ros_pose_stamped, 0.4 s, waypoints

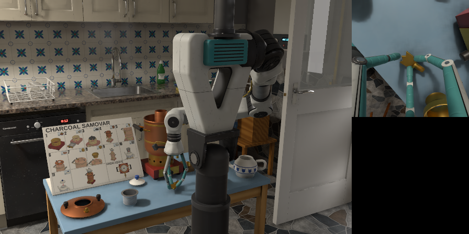R 417 -129 33, 0 0 -100, 42 -91 0, 29, tips 0 -32 200, 15 7 201, -13 6 201. Base. Camera -770 621 698, 82 -52 -25, -54 -84 1
pose: {position: {x: 0.4171, y: -0.1290, z: 0.0332}, orientation: {x: -0.977, y: -0.215, z: 0.000, w: 0.001}}
gripper: {position: 0.0294}
thumb: {thumb_x: 0.0000, thumb_y: -0.0322, thumb_z: 0.1996}
index: {index_x: 0.0146, index_y: 0.0074, index_z: 0.2013}
middle: {middle_x: -0.0134, middle_y: 0.0063, middle_z: 0.2014}
base: {forward: 0.0000, left: 0.0000, turn_left: 0.000}

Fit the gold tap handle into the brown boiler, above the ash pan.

pose: {position: {x: 0.3857, y: -0.1303, z: 0.0701}, orientation: {x: -0.979, y: -0.202, z: -0.009, w: 0.010}}
gripper: {position: 0.0143}
thumb: {thumb_x: 0.0000, thumb_y: -0.0323, thumb_z: 0.1996}
index: {index_x: 0.0098, index_y: 0.0063, index_z: 0.2002}
middle: {middle_x: -0.0080, middle_y: 0.0056, middle_z: 0.2002}
base: {forward: 0.0001, left: -0.0001, turn_left: 0.000}
